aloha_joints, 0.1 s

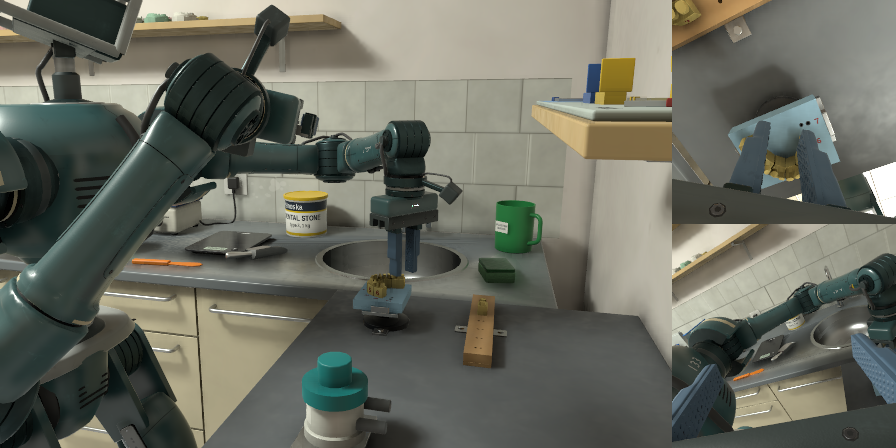R joints 60 31 -24 102 -47 77 -25, 387 -60 365, -32 95 -7, 93 29 -23, 110. L joints 82 46 -73 96 -94 102 18, 485 228 108, 0 0 -100, -52 -85 0, 25. Torso joints 405. Base. Camera 722 -662 384, -36 91 -22, 93 37 -1
[1.435, 0.799, -1.271, 1.680, -1.641, 1.780, 0.313, 0.23, 1.041, 0.546, -0.424, 1.776, -0.822, 1.349, -0.431, 1.00, 0.405, 0.000, 0.000, 0.000]

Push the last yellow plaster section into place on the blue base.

[1.451, 0.754, -1.286, 1.511, -1.669, 1.766, -0.074, 0.23, 1.041, 0.546, -0.424, 1.776, -0.821, 1.349, -0.431, 1.00, 0.405, 0.000, 0.000, 0.000]
